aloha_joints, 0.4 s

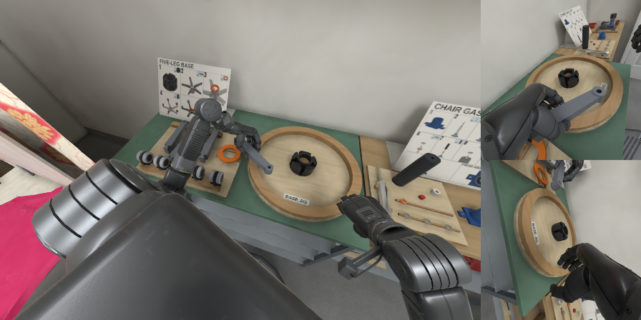R joints 21 27 -38 137 19 -91 -9, 367 -98 169, 35 -24 -91, 57 82 0, 42, tips 15 18 124, 21 75 125, 4 75 125, -12 76 122, -27 78 110. L joints 10 25 17 113 61 -98 -4, 392 275 161, -15 -39 -91, -94 35 0, 25, tips 16 -26 124, 23 -67 125, 5 -66 125, -12 -64 122, -26 -62 109. Torso joints 348. Base. Head 39 52. Camera 53 48 652, 47 38 -80, 63 -78 -1
[0.176, 0.434, 0.302, 1.977, 1.067, -1.709, -0.062, 0.26, 0.016, -0.026, 0.124, 0.023, -0.067, 0.125, 0.005, -0.066, 0.125, -0.012, -0.064, 0.122, -0.026, -0.062, 0.109, 0.359, 0.463, -0.656, 2.393, 0.331, -1.596, -0.158, 0.44, 0.015, 0.018, 0.124, 0.021, 0.075, 0.125, 0.004, 0.075, 0.125, -0.012, 0.076, 0.122, -0.027, 0.078, 0.110, 0.348, 0.000, 0.000, 0.000, 0.681, 0.914]

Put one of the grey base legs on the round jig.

[0.352, 0.413, 0.058, 1.829, 1.137, -1.738, -0.191, 0.10, 0.016, -0.068, 0.104, 0.020, -0.042, 0.116, 0.005, -0.052, 0.120, -0.012, -0.057, 0.119, -0.026, -0.061, 0.109, 0.359, 0.464, -0.656, 2.393, 0.332, -1.596, -0.158, 0.43, 0.015, 0.018, 0.124, 0.021, 0.075, 0.125, 0.004, 0.075, 0.125, -0.012, 0.076, 0.122, -0.027, 0.078, 0.110, 0.348, 0.000, 0.000, 0.000, 0.680, 0.914]
